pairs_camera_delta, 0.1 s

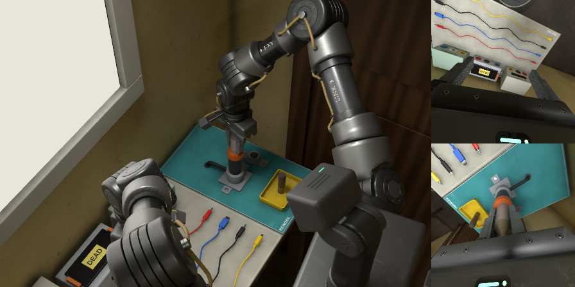R 51 3 1857, 2 63 78, -65 -58 49, 24. L -148 210 1427, 2 63 77, -41 71 -57, 110. Camera 1591, -2 -63 -78

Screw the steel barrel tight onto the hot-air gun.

R: position x=-1 y=+1 z=+0 rotation rx=+0.4 ry=+10.1 rz=+12.4 grip=-24 | L: position x=+0 y=+0 z=+0
